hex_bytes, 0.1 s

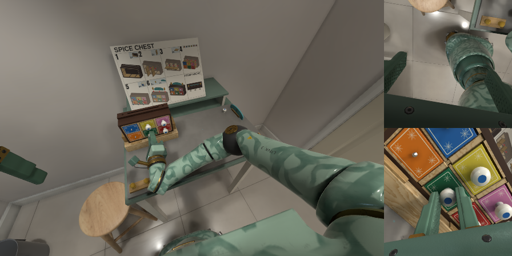R -182 449 353, -35 1 94, 38 -91 14, 22. L -327 221 69, 0 100 0, 96 0 27, 110. Base. Head -16 48. Camera 1346, 0 74 67, 100 0 0

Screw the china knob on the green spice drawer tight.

7FB8047FF7FF802A99D4F800800800800800800000800800800800800
